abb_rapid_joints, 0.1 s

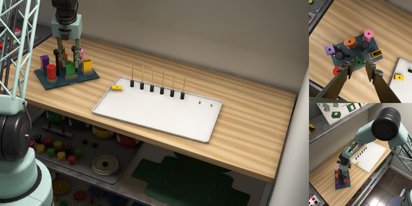R joints -19 39 107 2 23 -4, 792 267 960, 18 7 -98, 37 -93 0, 44. Torso joints 151. Base. Camera -692 -731 1987, 76 29 -57, 40 -91 7
MoveAbsJ [-19.1,38.8,107.2,1.6,23.0,-4.1], vmax, fine, tool0;
g_MoveTo 43.9;
Set_torso [151.0];
Set_base [0.0,0.0,0.0];

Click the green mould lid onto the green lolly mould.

MoveAbsJ [-19.1,38.1,106.5,1.0,24.8,-3.4], vmax, fine, tool0;
g_MoveTo 34.5;
Set_base [0.0,0.1,0.0];
